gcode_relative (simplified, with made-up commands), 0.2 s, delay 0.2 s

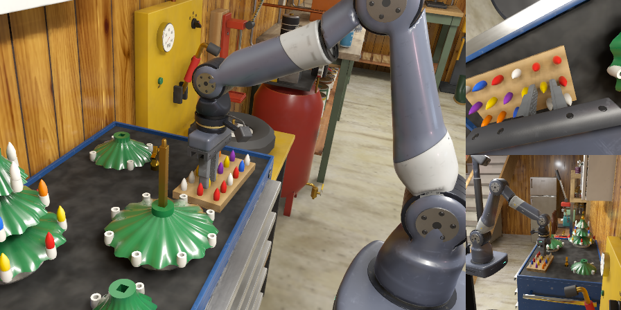R 500 46 38, -1 0 -100, -8 100 0, 25. Base. Camera 89 762 529, 40 -79 -46, -87 -49 9

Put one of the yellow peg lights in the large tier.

G91 G1 X-0.6 Y0.1 Z0.1 A0.0 B0.0 C0.0 S7.8
